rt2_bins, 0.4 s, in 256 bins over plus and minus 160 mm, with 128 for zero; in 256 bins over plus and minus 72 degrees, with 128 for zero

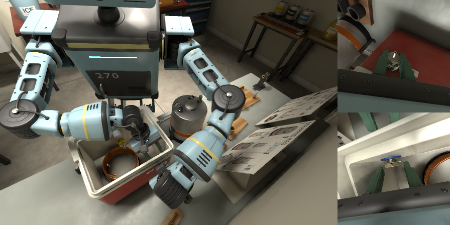R 389 147 903, 21 37 -90, 46 -85 -24, 45. L 456 184 900, -58 -1 -82, 45 -84 -31, 25. Base. Camera 703 146 1542, -64 9 -76, 7 100 6

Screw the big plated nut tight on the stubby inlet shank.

0 128 128 128 133 131 128 209 128 128 128 114 121 129 227 128 128 128
